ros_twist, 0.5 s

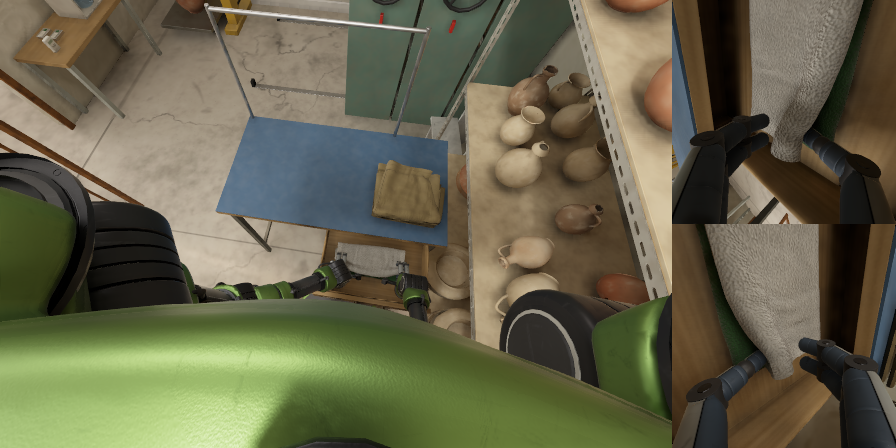R 314 -224 751, 64 0 -77, 77 0 64, 35, tips 0 -27 146, 12 24 147, -12 24 147. L 313 23 751, 64 0 -77, -77 -1 -64, 33, tips 0 27 146, 12 -24 147, -12 -24 147. Base. Camera 86 8 1800, 35 6 -93, 16 -99 0

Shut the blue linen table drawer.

right_twist: {linear: {x: -0.029, y: 0.000, z: 0.002}, angular: {x: 0.00, y: 0.18, z: 0.00}}
right_gripper: {position: 0.043}
right_thumb: {thumb_x: 0.000, thumb_y: 0.000, thumb_z: 0.000}
right_index: {index_x: 0.000, index_y: 0.003, index_z: 0.000}
right_middle: {middle_x: 0.000, middle_y: 0.005, middle_z: 0.000}
left_twist: {linear: {x: -0.030, y: -0.001, z: 0.002}, angular: {x: 0.00, y: 0.18, z: 0.00}}
left_gripper: {position: 0.041}
left_thumb: {thumb_x: 0.000, thumb_y: 0.000, thumb_z: 0.000}
left_index: {index_x: 0.000, index_y: -0.005, index_z: -0.001}
left_middle: {middle_x: 0.000, middle_y: -0.004, middle_z: -0.001}
cmd_vel: {linear: {x: 0.000, y: 0.000}, angular: {z: 0.000}}
